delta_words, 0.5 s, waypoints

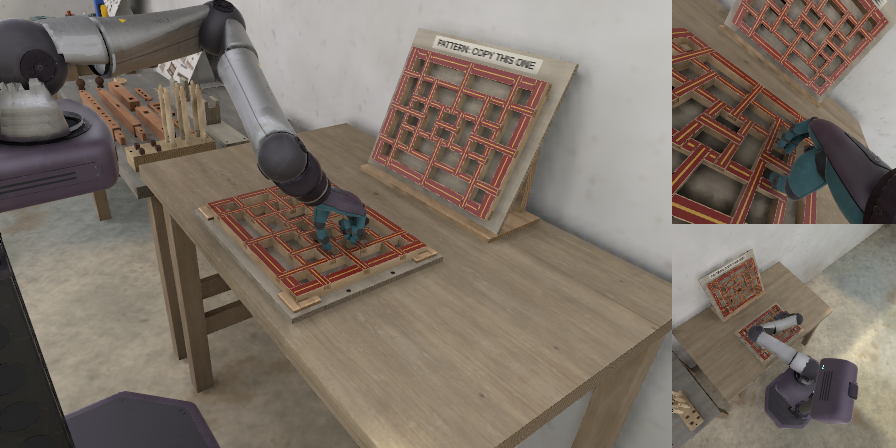R 19 511 821, 4 100 4, 84 -5 54, 38, tips 15 21 124, 24 74 126, 6 74 125, -10 40 64, -21 39 58. Base. Camera 1377, 1 50 87, 100 -3 0

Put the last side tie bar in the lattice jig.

R left 23 up 97 near 64 open 8t500495500i500503500m500503500r500500501l500500501 B500500500
